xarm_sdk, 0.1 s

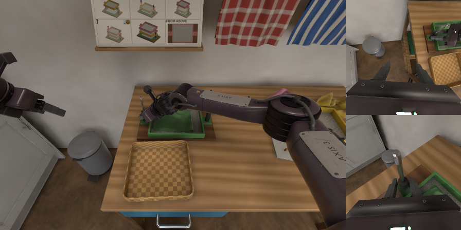R 626 138 68, 40 58 -71, 82 -57 0, 32. L 466 384 254, 42 -17 -89, -23 -97 8, 69. Base. Head 0 47. Camera 135 3 594, 68 0 -73, 0 -100 0
right.set_servo_cartesian([625.6, 137.9, 68.2, 179.9, -45.0, 55.4])
right.set_gripper_position(247)
left.set_servo_cartesian([466.1, 384.4, 254.3, 174.9, -26.4, -10.9])
left.set_gripper_position(532)
base.move(0.0, 0.0, 0.0)
head.move(0.0, 47.0)

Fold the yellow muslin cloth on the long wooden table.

right.set_servo_cartesian([619.7, 129.4, 78.8, 179.9, -44.9, 55.3])
left.set_servo_cartesian([466.1, 384.3, 254.3, 174.8, -26.4, -10.9])
base.move(0.0, -0.2, 0.0)
